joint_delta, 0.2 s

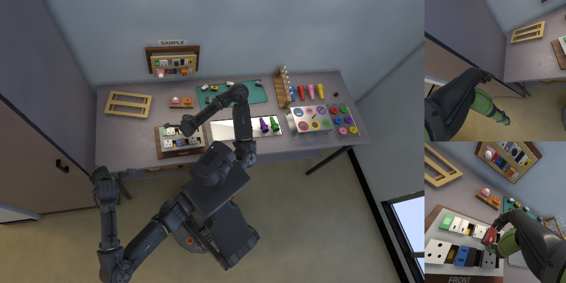R joints 128 24 -107 124 92 -98 134, 389 -107 138, 2 0 -100, 75 -66 2, 39, tips 18 19 125, 23 74 126, 5 73 125, -10 43 56, -22 42 51. L joints 34 116 11 118 116 -84 30, 302 358 305, 0 0 -100, -100 0 0, 96, tips 15 12 123, 21 -106 124, 4 -106 125, -13 -107 122, -28 -104 102. Torso joints 333. Base. Camera -131 301 1377, 26 -35 -90, -63 -77 11

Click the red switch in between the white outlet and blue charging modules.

R484420536477492530476485t504547479i498472491m500477491r500500500l500500500 L501499499502499501501500 T501 B500500500
